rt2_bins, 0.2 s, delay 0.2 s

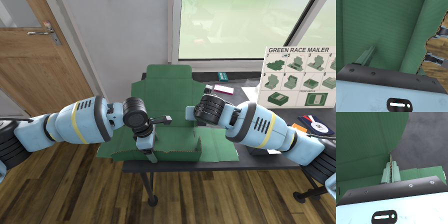R 602 -122 71, 62 -1 -79, -2 -100 1, 3. L 473 53 18, -3 -22 -98, -100 -1 3, 86. Base. Head 0 46. Camera 202 0 508, 70 0 -72, 0 -100 0

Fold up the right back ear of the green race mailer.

0 114 128 121 128 130 129 248 128 128 128 128 128 128 53 128 128 128 128 128
